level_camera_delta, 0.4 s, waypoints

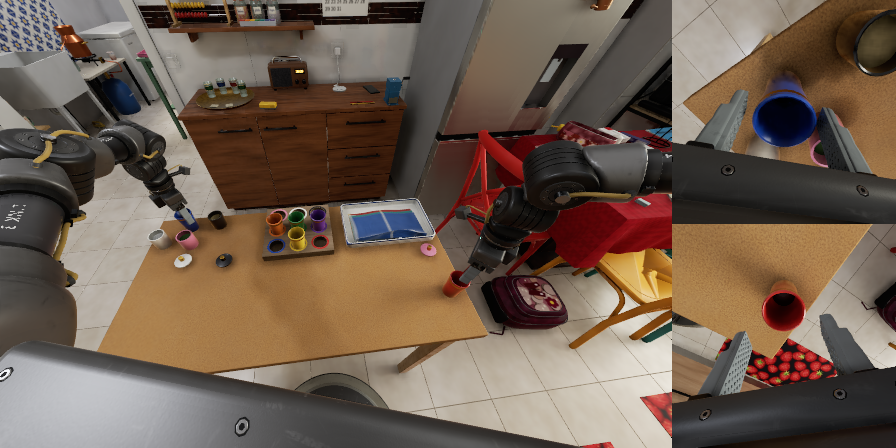R 337 496 282, 0 100 0, 62 0 79, 66. L -524 567 526, 0 100 -1, 78 -1 -62, 66. Base. Camera 634, 0 76 65, 100 0 0

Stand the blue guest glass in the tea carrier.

R500500500 L500503500500500500494 B500500500
